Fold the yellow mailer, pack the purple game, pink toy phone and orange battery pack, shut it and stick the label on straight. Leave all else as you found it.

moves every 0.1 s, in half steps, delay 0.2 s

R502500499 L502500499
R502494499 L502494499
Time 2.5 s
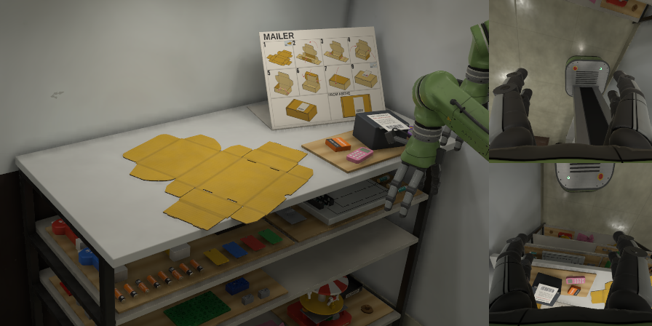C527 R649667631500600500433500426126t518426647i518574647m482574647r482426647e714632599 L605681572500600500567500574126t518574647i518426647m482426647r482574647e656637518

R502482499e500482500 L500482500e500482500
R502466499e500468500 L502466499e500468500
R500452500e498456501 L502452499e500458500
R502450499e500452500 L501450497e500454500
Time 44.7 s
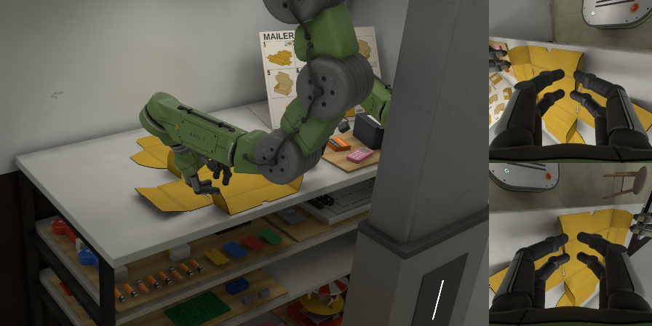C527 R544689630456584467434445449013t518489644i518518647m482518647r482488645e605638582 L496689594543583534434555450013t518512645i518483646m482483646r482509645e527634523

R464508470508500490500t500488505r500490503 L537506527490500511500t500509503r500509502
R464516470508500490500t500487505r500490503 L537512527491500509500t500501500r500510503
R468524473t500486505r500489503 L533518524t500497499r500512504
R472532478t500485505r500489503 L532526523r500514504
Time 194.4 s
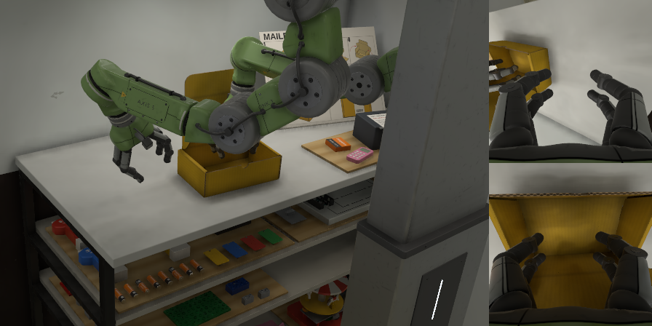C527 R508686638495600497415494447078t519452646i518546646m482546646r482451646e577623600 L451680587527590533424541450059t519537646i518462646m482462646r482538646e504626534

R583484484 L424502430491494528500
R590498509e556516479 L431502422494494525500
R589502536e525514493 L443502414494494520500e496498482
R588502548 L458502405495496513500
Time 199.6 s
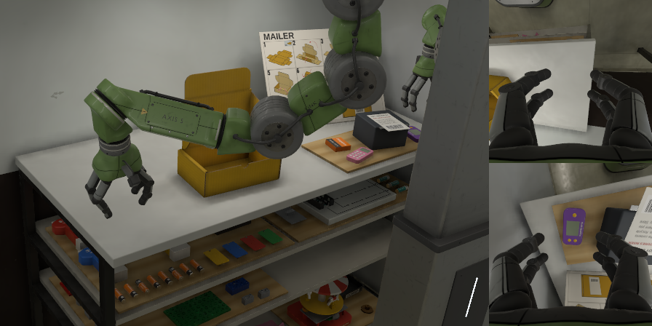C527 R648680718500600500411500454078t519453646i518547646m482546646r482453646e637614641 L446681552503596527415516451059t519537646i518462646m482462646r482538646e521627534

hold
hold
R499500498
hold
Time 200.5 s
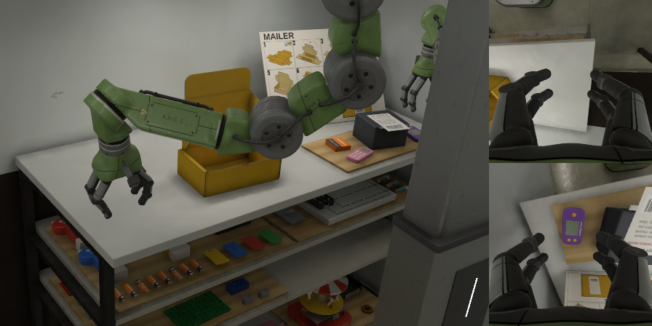C527 R648683717500600500411500455078t519453646i518547646m482546646r482453646e637615641 L446681552503596527415517451059t519537646i518462646m482462646r482538646e521627534

R506564495502512499500
R505550496
R503536497
R501532497503502501500
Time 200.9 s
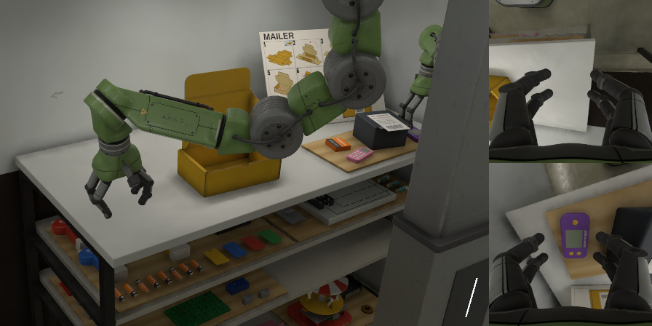C527 R649697717500600499407500462078t519453646i518547646m482546646r482453646e637617643 L446681552503596527415517451059t519537646i518462646m482462646r482538646e521627534

R501528497
R501516497
hold
hold
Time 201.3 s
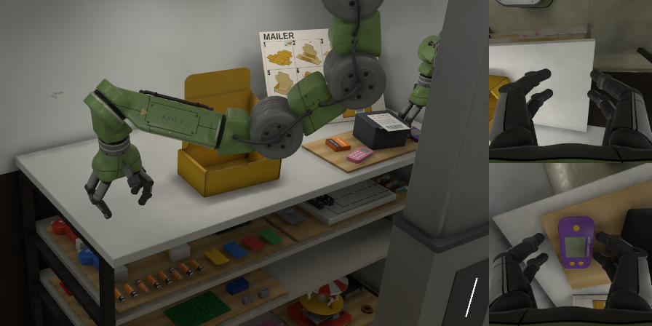C527 R649703717500600500407500463078t519453646i518547646m482546646r482453646e638617644 L446681552503596527415517451059t519537646i518462646m482462646r482538646e521627534

hold
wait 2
Rt500504500i500494500m500494500r500506500
Rt500509500i500488500m500488500r500512500
R499500498t500510500i500488500m500488500r500512500
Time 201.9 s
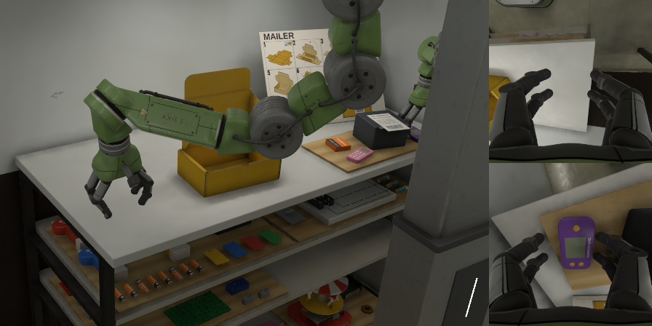C527 R649703717500600500407500463076t519454646i518546646m482546646r482454646e638617644 L446681552503596527415517451059t519537646i518462646m482462646r482538646e521627534

Rt500511500i500488500m500488500r500512500
Rt500510500i500495500m500495500r500505500
Rt500505500i500495500m500495500r500505500
Ri500495499m500494499r500506499
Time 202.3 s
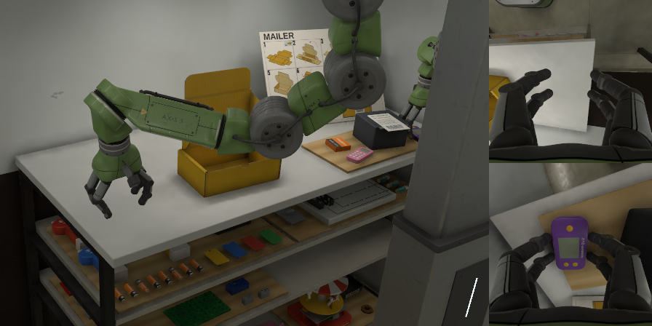C527 R649703717500600500407500463051t519467647i518534647m482534647r482466647e637617644 L446681552503596527415517451059t519537646i518462646m482462646r482538646e521627534

Rt500509498i500484497m500484497r500515497
Rt500516496i500475493m500475493r500524493
Rt500517495i500474492m500473492r500527492
R502498499m500474492
hold
Rr500526493
Ri500475493
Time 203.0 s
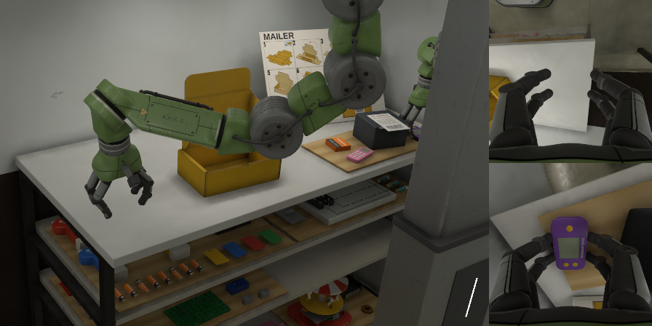C527 R649703717500600500407500463048t519467646i518532646m482532646r482467646e638617644 L446681552503596527415517451059t519537646i518462646m482462646r482538646e521627534

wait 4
R501478497
R501442497
R499412498
R498400496e498494490
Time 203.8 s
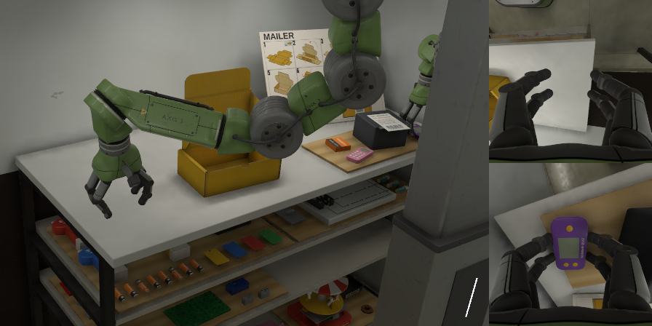C527 R649697717500600501407500463048t519467646i518532646m482532646r482467646e637617642 L446681552503596527415516451059t519537646i518462646m482462646r482538646e521627534

R485412487
R459440468497498499500
R436470452497496499500
R423490443498496501500
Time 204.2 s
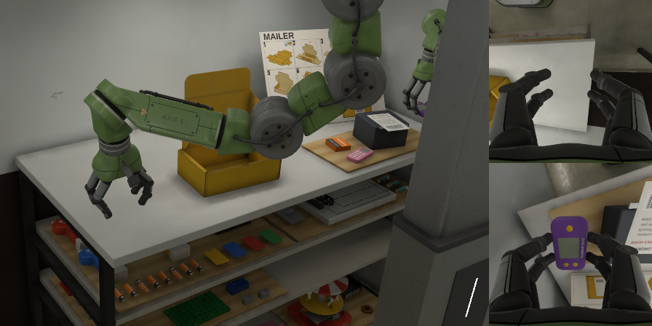C527 R643679712501600501407501462048t519467646i518532646m482532646r482467646e635618636 L446681552503596527415516451059t519537646i518462646m482462646r482538646e521627534

R416500437498496501500
R415502436498494501500
R415502436
R418504437499496503500
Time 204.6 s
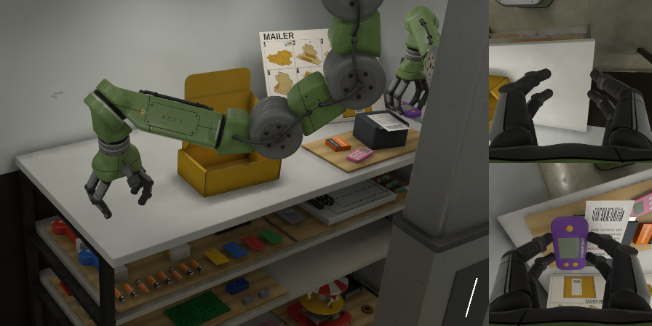C527 R628679701501600501409502460048t519467646i518532646m482532646r482467646e628623623 L446681552503596527415517451059t519537646i518462646m482462646r482538646e521627534

R416504437498494501500
R416502437
R416502437497496503500
R416504437497494503500
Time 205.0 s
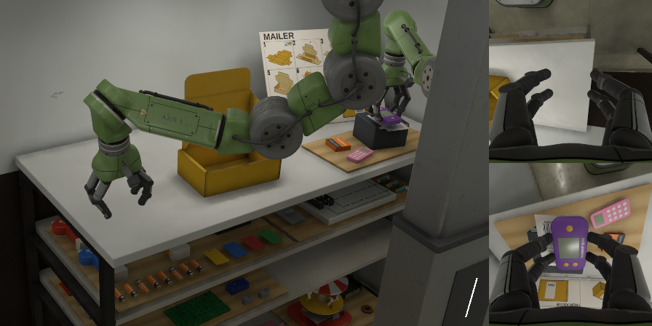C527 R607679686501600501410502457048t519467646i518532646m482532646r482467646e624625612 L446681552503596527415517451059t519537646i518462646m482462646r482538646e521627534

R416504437
R417504439498496501500e488506470
R417502439498494501500e489506476
R415502440e489502481
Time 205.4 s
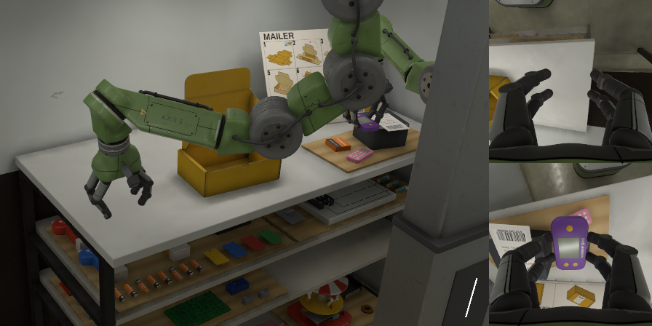C527 R591680674501600501411501454048t519467646i518532646m482532646r482467646e621626604 L446682551503596527415517451059t519537646i518462646m482462646r482538646e521627534

R413502441499496503500
R413502441499496503500
R414500443499494503500
R411500444
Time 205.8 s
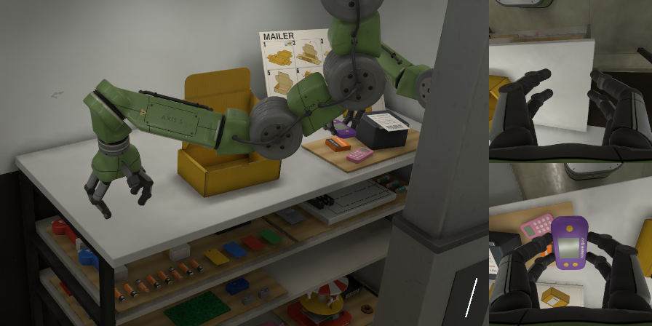C527 R572680662501600500413501451048t519467646i518532646m482532646r482467646e618625600 L446682552503596527415517451059t519537646i518462646m482462646r482538646e521627534

R410498447498496501500
R412498448498496501500
R410500449499496503500
R410500449
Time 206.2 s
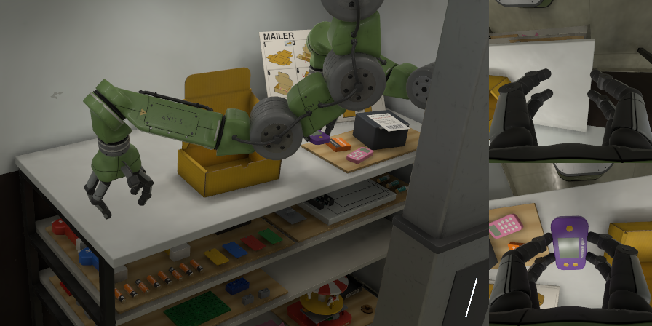C527 R553680650501600500414501448048t519467646i518532646m482532646r482467646e611624601 L446682551503596527415517451059t519537646i518462646m482462646r482538646e521627534

R411500451
R412500452
R410500453
R409500451
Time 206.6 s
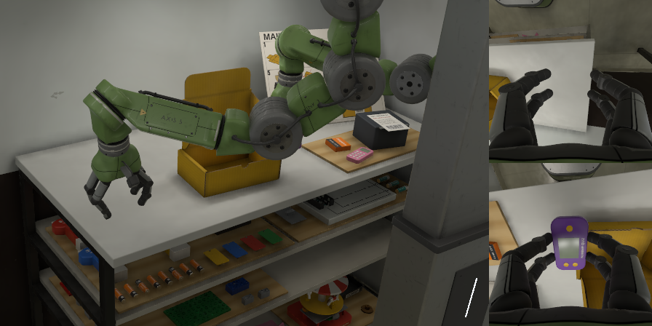C527 R530681638501600500415501448048t519467646i518532646m482532646r482467646e600621602 L446682551503596527415517451059t519537646i518462646m482462646r482538646e521627534

R415500453
R423500461
R445498472
R476498487
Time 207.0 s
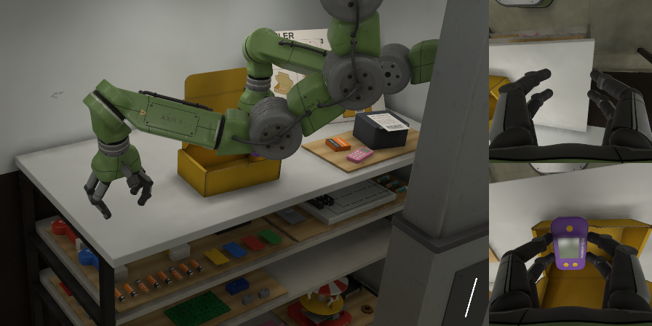C527 R513681630501600500415501448048t519467646i518532646m482532646r482467646e585616603 L445682551503596527415517451059t519537646i518462646m482462646r482538646e521627534

R498498496501498502500
hold
hold
hold
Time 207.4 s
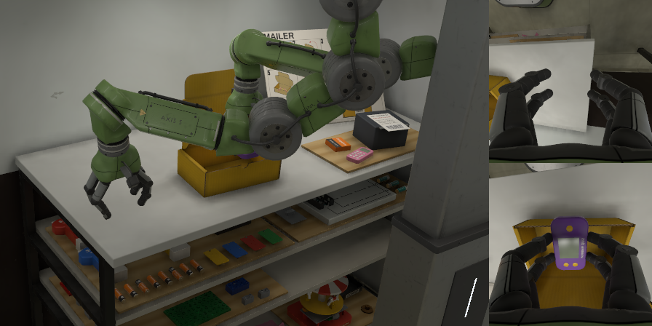C527 R510681628501600500415501447048t519467646i518532646m482532646r482467646e583615602 L446681551503596527415517451059t519537646i518462646m482462646r482538646e521627534

hold
R503498501
hold
R504498500
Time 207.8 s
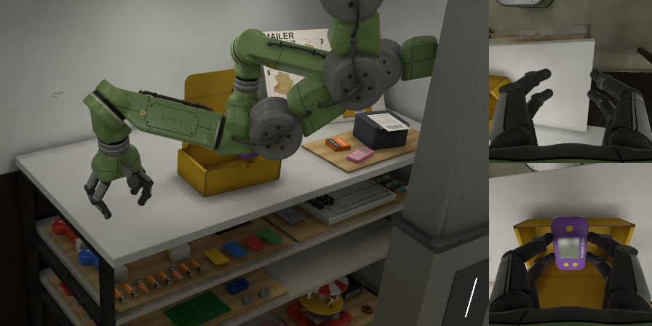C527 R510681628501600500415501447048t519467646i518532646m482532646r482467646e583615602 L445682551503596527415517451059t519537646i518462646m482462646r482538646e521627534

hold
hold
R479510527
R461528549
R469558538
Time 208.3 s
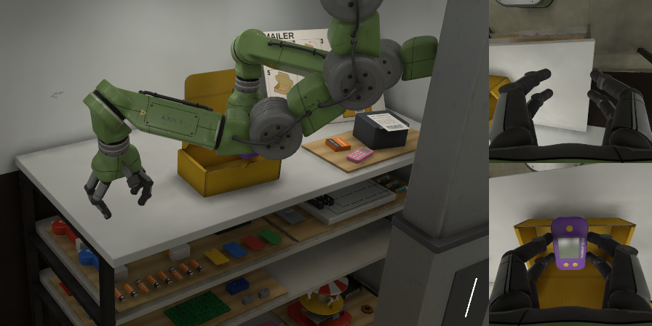C527 R510682629500600500415501447048t519467646i518532646m482532646r482467646e581614604 L446681551503596527415517451059t519537646i518462646m482462646r482538646e521627534

R488586517
R502582504
R506560499
R505540497
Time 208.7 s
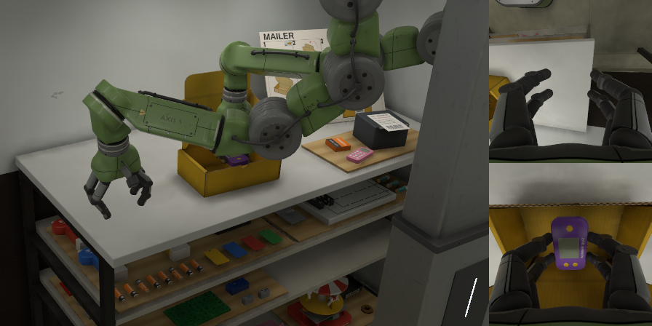C527 R504696636502600500415501447048t519467646i518532646m482532646r482467646e572612609 L445682552503596527415517451059t519537646i518462646m482462646r482538646e521627534

R504524498
R502512499
hold
hold
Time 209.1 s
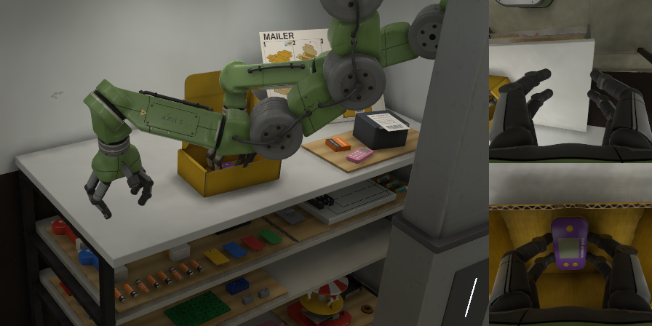C527 R504704636501600500415501447048t519467646i518532646m482532646r482467646e570612609 L446681551503596527415517451059t519537646i518462646m482462646r482538646e521627534

hold
Rt500513497i500481495m500480495r500520495
Rt500504499i500493499m500493499r500507499
Rt500499500i500501500m500501500r500499500
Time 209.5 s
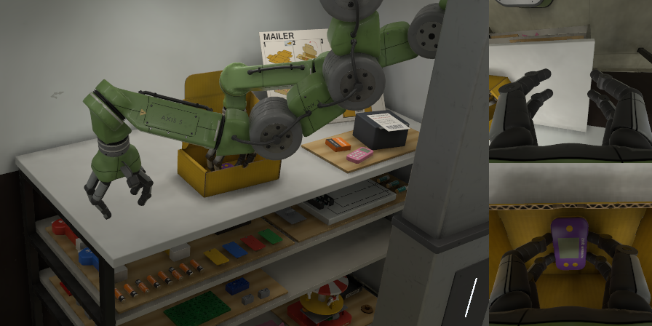C527 R504705636500600500415500447052t519465646i518533646m482533646r482465646e570612609 L446682551503596527415517451059t519537646i518462646m482462646r482538646e521627534

Rt500499500i500501500m500501500r500499500
Rt500499500i500502500m500502500r500499500
Rt500498500i500502500m500502500r500498500
Rt500494500i500506500m500506500r500495500
Rt500492500i500509500m500511500r500492500
Rt500494500m500512500
Rm500510500
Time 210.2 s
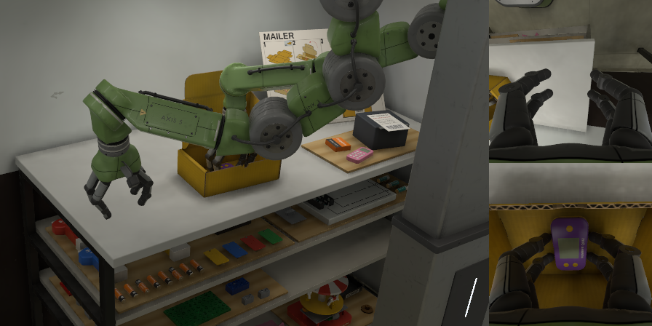C527 R504705636500600500415501447062t519460646i518538646m482538646r482461646e570612609 L446682551503596527415517451059t519537646i518462646m482462646r482538646e521627534

Rm500507500
hold
Rm500502500
Rm500500501
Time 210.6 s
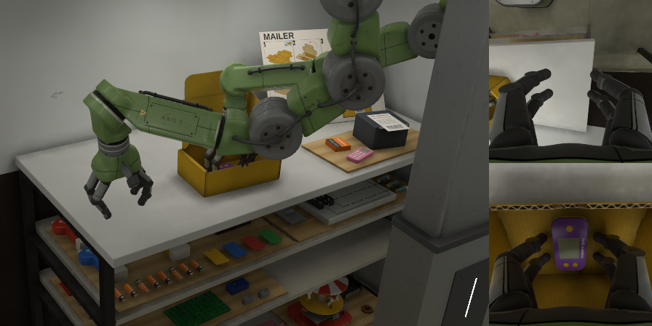C527 R504705636500600500415500447070t519457646i518543646m482547647r482457646e570612609 L446682551503596527415517451059t519537646i518462646m482462646r482538646e521627534

Rm500499500
Rm500498500
R504492498m500497500
R504460498m500497500
R502426499m500497500e523506492
R505406497
R514402491
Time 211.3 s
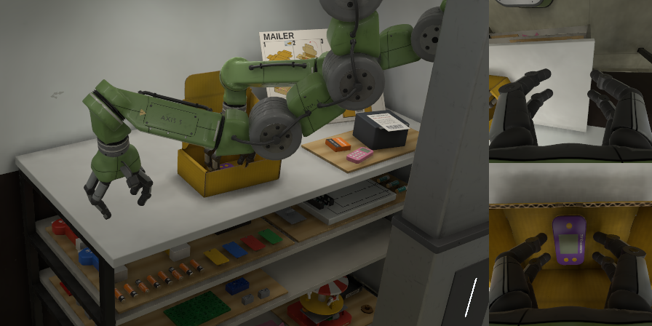C527 R504697636500600500415500447070t519457646i518543646m482544647r482457646e574613608 L445682552503596527415517451059t519537646i518462646m482462646r482538646e521627534

R541430474
R568464466
R588486490
R596494526
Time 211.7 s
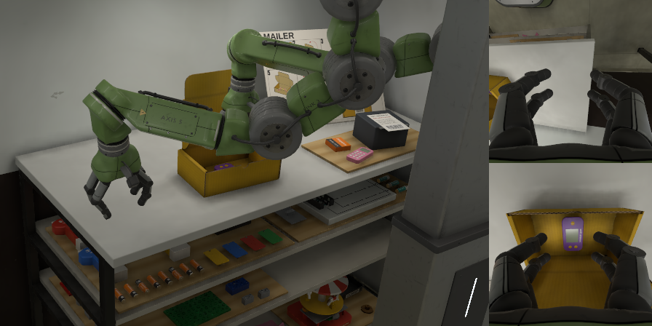C527 R512682631500600501415500447070t519457646i518543646m482543647r482457646e585616603 L445682551503596527415517451059t519537646i518462646m482462646r482538646e521627534

R598498545
R597500548499502498500
R597500548499506498500
R596498546499510498500
